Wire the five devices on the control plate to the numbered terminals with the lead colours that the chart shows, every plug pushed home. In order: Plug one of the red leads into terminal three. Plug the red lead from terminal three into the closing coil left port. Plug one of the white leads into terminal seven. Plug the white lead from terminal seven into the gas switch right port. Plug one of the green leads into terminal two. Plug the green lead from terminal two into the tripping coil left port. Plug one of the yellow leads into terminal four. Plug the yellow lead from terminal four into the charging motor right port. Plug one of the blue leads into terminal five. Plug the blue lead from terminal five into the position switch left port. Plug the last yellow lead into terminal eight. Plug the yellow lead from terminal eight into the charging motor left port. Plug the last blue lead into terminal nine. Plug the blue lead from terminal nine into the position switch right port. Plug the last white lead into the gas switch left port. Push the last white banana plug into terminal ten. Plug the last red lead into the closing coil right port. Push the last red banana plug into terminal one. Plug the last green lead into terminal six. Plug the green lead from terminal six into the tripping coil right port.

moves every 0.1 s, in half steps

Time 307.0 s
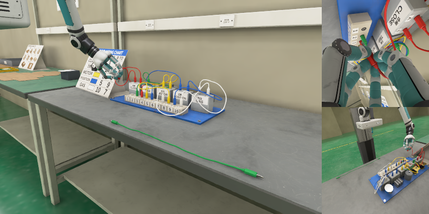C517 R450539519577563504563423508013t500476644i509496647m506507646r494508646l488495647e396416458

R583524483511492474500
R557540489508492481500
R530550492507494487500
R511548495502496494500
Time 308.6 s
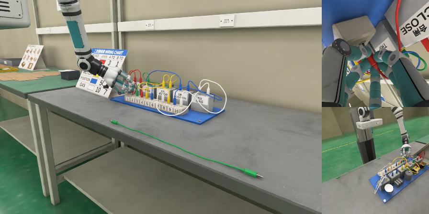C517 R464556517586550512549413506013t500476644i509496647m506507646r494508646l488496647e402434462

R501506498
hold
hold
R501506496499500504500
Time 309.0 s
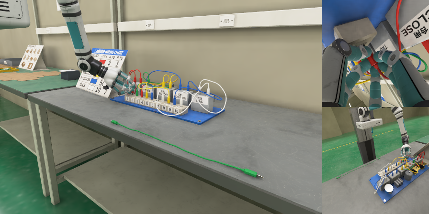C517 R464556517586550512549413506013t500476644i509496647m506507646r494508646l488496647e402435462

R501508496500500510500
R501506496498500520500
R501500496496500534500
R501500496494500540500
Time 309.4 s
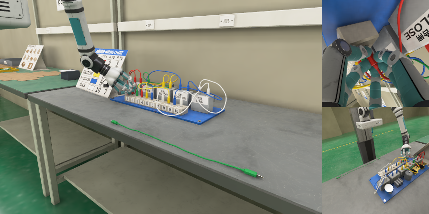C517 R464558517578561511561421507013t500476644i509496647m506507646r495509646l488496647e405430461

R496500495494500543500
R496498495494500543500
R503502495495500538500t500510495
R501510496498500520500l534509472
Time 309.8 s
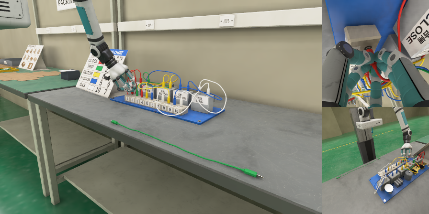C517 R464558517558581508580441510005t500486639i508496646m506506645r496509646l487498647e412422457

R499518494500500500500t500509495i468512472
R499524494500500493500m480474473
R503528492501500496500t500509495
R503528492
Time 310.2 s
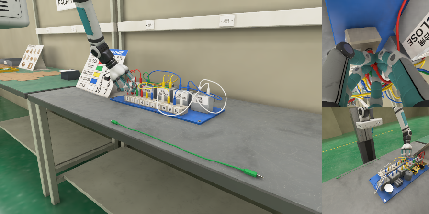C517 R464559517560580509579439510005t500487639i508496646m506506646r496509646l487500646e412424458

hold
hold
R502510494t500507498i471510476m481476476r516473476l531505477
R502502497t500501502i486505488m491489488r507486488l517502489
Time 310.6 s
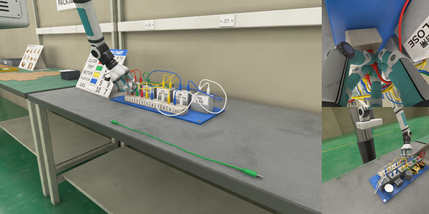C517 R464559517560580509579440510005t500487639i509496646m506506646r496510646l487500646e412424458

R502500497t500495506i504499498m502504498r496501498l500496498
R502500497t500492507i511497500m506510500r492507500l493494500
R500498497t500492507i511497502m507511502r491507501l493494501
R498494496t500494504i508498502m506510502r493506501l493494502
